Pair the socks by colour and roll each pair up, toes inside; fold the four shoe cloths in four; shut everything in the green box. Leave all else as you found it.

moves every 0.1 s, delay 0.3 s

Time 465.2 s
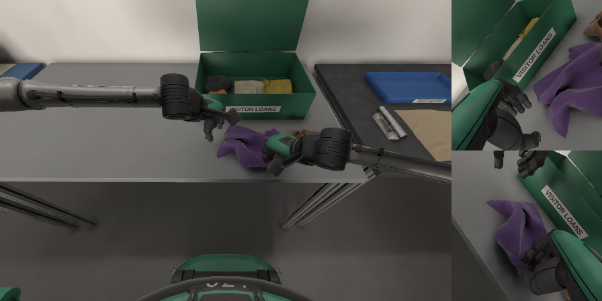C554 R537607317500600501454499589000t516542622i520558625m504557624r487554621l472555610e624544255 L497592335501600503462504408040t515481625i521426625m504426626r487425622l472423609e407528286 E500546

hold
hold
hold
L500507500500505500500
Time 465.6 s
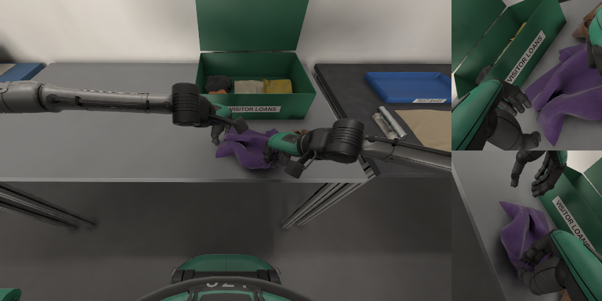C554 R538605317500600500441500580000t517542622i521558625m504557624r487553621l472555610e625542253 L500595334501600504459504409040t515481625i521426625m504426626r487425622l472423609e409529287 E500546

L501515499500510500500
L501519499500512500500
L501518500500512500500
L501518500500512500500
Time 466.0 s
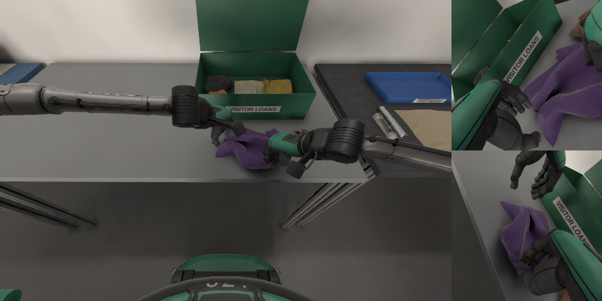C554 R538605317500600500440500580000t517542622i521558625m504557625r487553621l472555610e625542253 L501598334501600504452504412040t515481625i521426625m504426626r487425622l472423609e408530287 E500546

L502517499500511499500
L501515499500507499500
L500512499
L500510500
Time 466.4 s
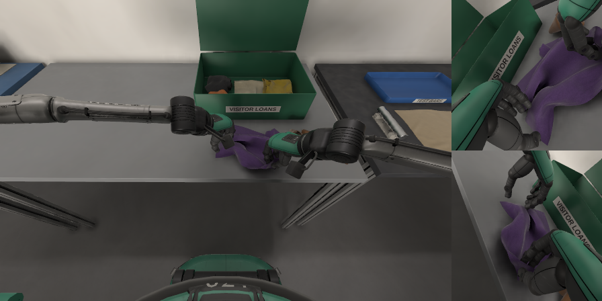C554 R538605317500600500440500580000t517542622i521558625m504557625r487553621l472555610e625542253 L501605334502600503439504421040t515481625i521426625m504426626r487425622l472423609e408532286 E500546

L500510500e503502502
Le503499502
hold
Lt501500500
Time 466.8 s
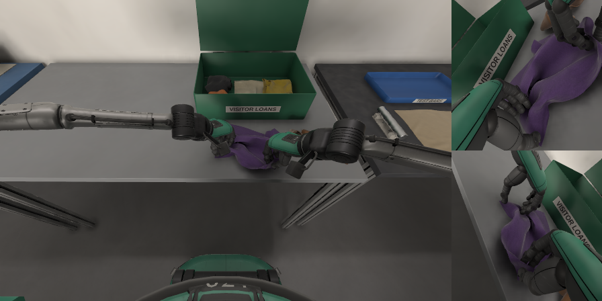C554 R538605317500600500440500580000t517542622i521558625m504557625r487553621l472555610e625542253 L502610334503600503436504424040t515481625i521426625m504426626r487425622l472423609e408535286 E500546

R500500501
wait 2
Li500501500m500501500r500502500l500502500
L500502500t501494499i500503499m500502499r500507500l500507500
L500502501t501489498i500506499m501504499
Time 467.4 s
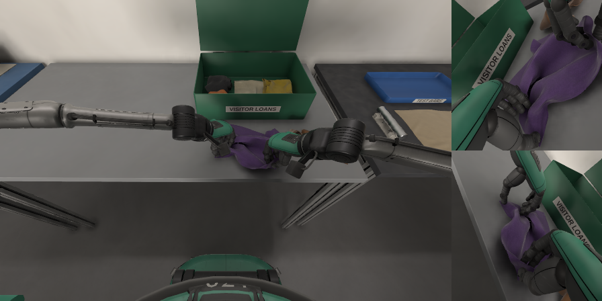C554 R538605317500600500440500580000t517542622i521558625m504557625r487553621l472555610e625542254 L502610334503600503436504424040t514481624i521426625m504426626r487425622l472423609e409534287 E500546

Lt502485498i500507499m501504499
L501501502i500506499m500504499r500502500l500502500
L502501502t501492498i500505499m500504499r500502500l500503500
Lt500494499i500505500m500504500r500504500l500504500
L501500501i500504500m500503500l500504500
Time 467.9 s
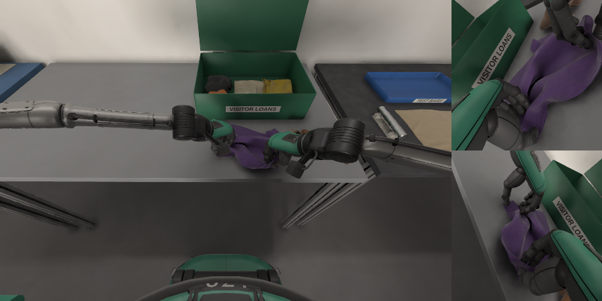C554 R538605317500600500440500580000t517542622i521558625m504557625r487553621l472555610e625542253 L502611334503600503436504424026t515472623i521431625m504429625r487432622l472430609e409534287 E500546

L501500501t500497500i500503500m500503501r500503500
L501500502t500497499i500504499m500504500r500504500l500503500
L501500502t500497499l500503500
L501501501t500497500i500503500m500503500r500503500l500503500
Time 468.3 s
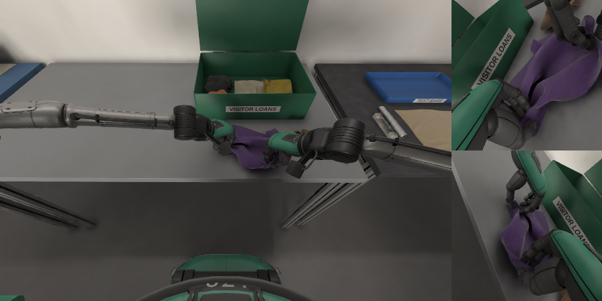C554 R538605317500600500440500580000t517542622i521558625m504557625r487553621l472555610e625542253 L502611335503600503436504424012t516463621i521437624m504434624r487435622l472433609e410535287 E500546

L501501501i500502500r500502500l500503500
L501500502t500498500i500502500m500502500r500502500
L502500502t500497499i500503500m500503500r500503500l501503500
L502500501501500500500
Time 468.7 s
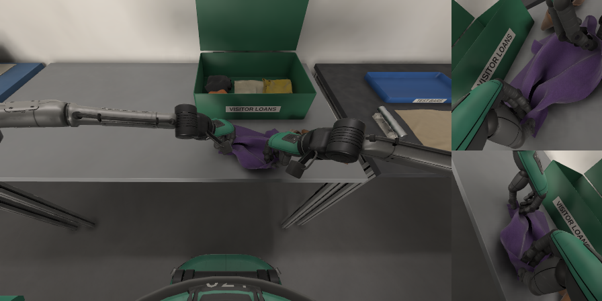C554 R538605317500600500440500580000t517542622i521558625m504557625r487553621l472555610e625542253 L503611336503600503436504424005t516460621i521441623m504438624r487439622l472437609e410535288 E500546

Lt500497499r500502500
L500501500t500496499i500502499m500502500r500502500l500502500
Li500503499
hold
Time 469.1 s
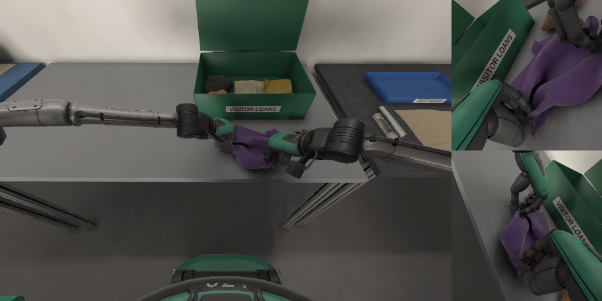C554 R538605317500600500440500580000t517542622i521558625m504557625r487553621l472555610e625542253 L504611336503600504436505424001t516458621i521443624m504441624r487442622l473440609e411535288 E500546

Lt500496499m500502500r500501500l500501500
Lt500495499
Li500504499r500501500l500501500
Lr500501500
Lt500495498m500503499r500501500l500501500
Lt500494498r500501500l500501500
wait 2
L500495500i499505499
R500499500 L499489500
R499493500 L498483500r500501500l500501500
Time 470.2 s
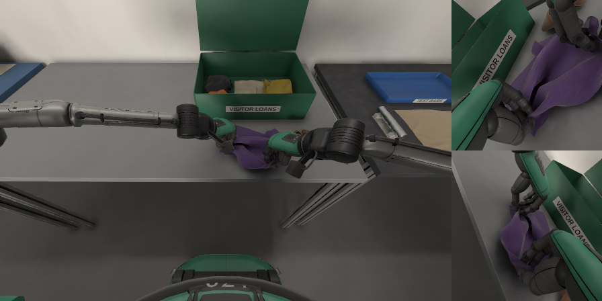C554 R538605317500600500440500580000t517542622i521558625m504557625r487553621l472555610e625542253 L504611336503600504436505424000t516458622i521444624m504443624r487446622l472444609e411535288 E500546

R498485500499499500500 L497480499499500500500t500494498i500506498m500502500
R498480500 L495478497t500493498
R497478500 L492475497499500500500m500502500r500501500l500501500
R494476500 L490473495m500503499
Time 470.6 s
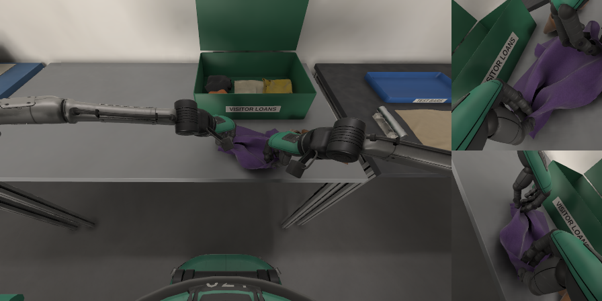C554 R538604317500600500440499580000t517542622i521558625m504557625r487553621l472555610e625542253 L503607336503600504436505424000t516458622i520444625m504444624r487446622l472444609e410533288 E500546

R492473500499499500500e498491508 L488471495499499501500t500493497r500501500l500501500
R490472500 L486470494498499501500r500501500
R488471500499499500500 L485469492t500493498e485482487
R486471500499499500500 L483469491498500500500
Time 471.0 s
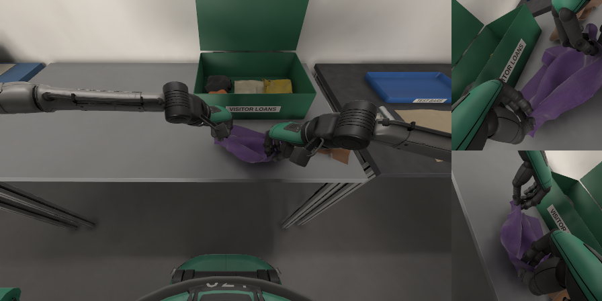C554 R536593317500600499440500580000t517542622i521558625m504557625r487553621l472555610e625539255 L499595334503600503436504424000t516457622i521444625m504445625r487448622l472446609e404526284 E500546

R485471500499499500500 L481468490
R483471499499499500500 L480468490498500501500t500494498r500501500l500501500
R482471498499499500500 L479469489t500496499i500506499m500502500
R482472498499499500500 L478471488498500501500t500498499i500505499m500501500
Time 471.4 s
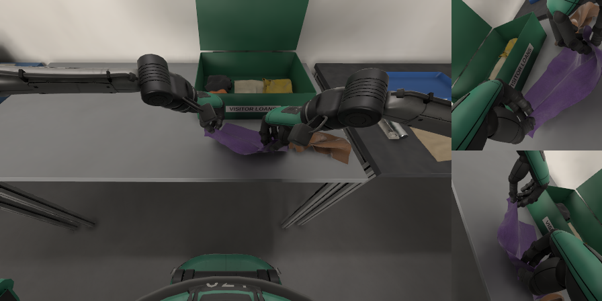C554 R532582316500600498439501579000t517542622i521558625m504557625r487553621l472555610e623537260 L494583331502600501436502423000t516457622i521444625m504445624r487448622l472446609e399521279 E500546

R481473499499499500500 L478472487t499499500
R480474498e486489520 L479472487498500500500t499499500i500504499r500501500l500501500
R481474498500499500500 L479473487t499500500i500503499
R482476498 L480476487498500501500t500501500i500502499
